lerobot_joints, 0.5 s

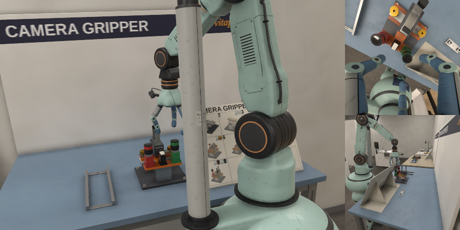R joints -26 2 123 -3 49 115, 325 155 216, 0 0 -100, 6 -100 0, 83, tips 0 -50 146, 43 24 147, -43 25 147. Torso joints 301. Base. Camera -625 420 574, 92 -26 -30, -29 -96 -4
{"j1.pos": -25.7, "j2.pos": 2.5, "j3.pos": 123.0, "j4.pos": -3.4, "j5.pos": 49.1, "j6.pos": 114.5, "grip.pos": 59, "thumb_x.pos": 0.0, "thumb_y.pos": -49.7, "thumb_z.pos": 146.3, "index_x.pos": 43.3, "index_y.pos": 24.3, "index_z.pos": 146.7, "middle_x.pos": -42.9, "middle_y.pos": 25.3, "middle_z.pos": 146.9, "t1.pos": 301.2, "forward.pos": 0.0, "left.pos": 0.0, "turn_left.pos": 0.0}

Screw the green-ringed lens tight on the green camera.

{"j1.pos": -32.6, "j2.pos": -3.3, "j3.pos": 117.1, "j4.pos": -3.5, "j5.pos": 61.4, "j6.pos": 120.8, "grip.pos": 59, "thumb_x.pos": 0.0, "thumb_y.pos": -50.9, "thumb_z.pos": 146.0, "index_x.pos": 43.2, "index_y.pos": 24.8, "index_z.pos": 146.5, "middle_x.pos": -43.3, "middle_y.pos": 25.8, "middle_z.pos": 146.7, "t1.pos": 301.2, "forward.pos": 0.0, "left.pos": 0.0, "turn_left.pos": 0.0}
